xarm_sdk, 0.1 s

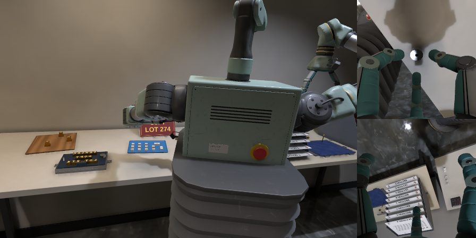R 326 -385 412, 0 0 -100, 51 86 0, 142, tips 0 -82 147, 71 41 147, -71 41 147. L 327 113 44, 0 0 -100, 92 40 0, 48, tips 0 32 146, 28 -16 146, -28 -16 146. Base. Camera -565 120 519, 96 6 -29, 8 -99 6
right.set_servo_cartesian([326.0, -384.9, 411.8, 179.9, -0.1, 149.6])
right.set_gripper_position(850)
right.move_thumb(0.0, -81.8, 146.7)
right.move_index(70.7, 40.8, 146.7)
right.move_middle(-70.7, 40.8, 146.7)
left.set_servo_cartesian([326.6, 113.5, 44.2, 179.9, -0.1, 113.4])
left.set_gripper_position(289)
left.move_thumb(0.0, 32.2, 146.4)
left.move_index(28.2, -16.0, 146.4)
left.move_middle(-27.7, -15.9, 146.2)
base.move(0.0, 0.0, 0.0)

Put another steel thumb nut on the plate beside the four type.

right.set_servo_cartesian([326.0, -384.8, 411.9, 179.9, -0.1, 149.6])
left.set_servo_cartesian([326.4, 114.4, 37.2, 179.8, -0.1, 113.4])
left.set_gripper_position(283)
left.move_thumb(0.0, 31.2, 146.4)
left.move_index(27.1, -16.0, 146.4)
left.move_middle(-26.7, -15.9, 146.2)
